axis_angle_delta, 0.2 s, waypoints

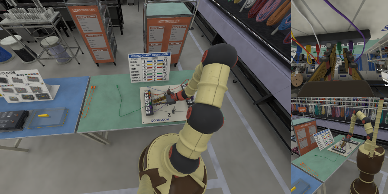R 475 -8 85, 23 80 -55, -96 27 -1, 19. Base. Head -13 57. Camera 46 173 895, 52 -12 -84, -22 -98 0

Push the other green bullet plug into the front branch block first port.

position: 0.2 -0.4 4.2; rotation: -0.59 0.21 0.78 5.1
